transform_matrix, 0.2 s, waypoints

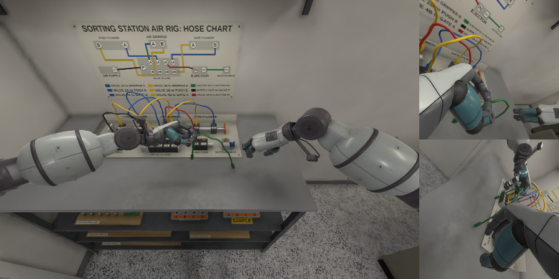R 576 -208 127, 36 -5 -93, 8 100 -3, 45, tips 21 26 153, 33 91 155, 9 91 154. L 597 57 187, -20 -92 -33, -97 15 18, 0, tips 24 -47 133, 28 -65 135, 9 -56 78. Base. Head 0 45. Camera 120 0 665, 71 0 -71, 0 -100 0
right matrix: -0.930 0.078 0.358 0.576 0.063 0.997 -0.055 -0.208 -0.361 -0.028 -0.932 0.127; gripper: 0.045; thumb: 0.021 0.026 0.153; index: 0.033 0.091 0.155; middle: 0.009 0.091 0.154
left matrix: 0.115 -0.972 -0.204 0.597 -0.356 0.151 -0.922 0.057 0.927 0.179 -0.328 0.187; gripper: 0.000; thumb: 0.024 -0.047 0.133; index: 0.028 -0.065 0.135; middle: 0.009 -0.056 0.078
base: 0.000 0.000 0.000
head: -0.001 0.785

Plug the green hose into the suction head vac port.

right matrix: -0.928 0.079 0.365 0.577 0.066 0.997 -0.047 -0.197 -0.368 -0.019 -0.930 0.124; thumb: 0.022 0.025 0.153; index: 0.033 0.091 0.154
left matrix: 0.115 -0.974 -0.197 0.607 -0.357 0.145 -0.923 0.059 0.927 0.177 -0.331 0.179; thumb: 0.027 -0.070 0.119; index: 0.032 -0.044 0.120
